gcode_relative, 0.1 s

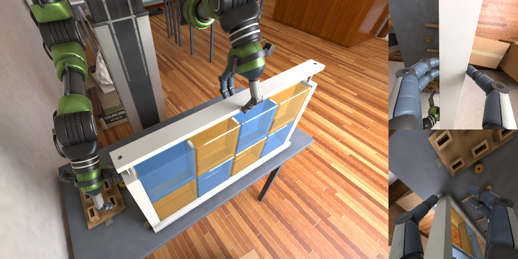R 518 -304 151, -3 8 -100, -89 45 6, 58, tips 0 -38 145, 12 37 147, -12 37 147. L 598 80 380, -3 0 -100, 100 0 -3, 44, tips 0 30 145, 12 -31 146, -12 -31 146. Base. Camera 875 -213 706, -58 34 -74, 53 85 -3

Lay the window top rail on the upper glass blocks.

T1 G91 G1 X-17.6 Y5.2 Z-14.2 A-1.5 B0.5 C2.0 S58.1
T2 G91 G1 X0.0 Y0.0 Z0.0 A0.0 B0.1 C0.0 S28.7
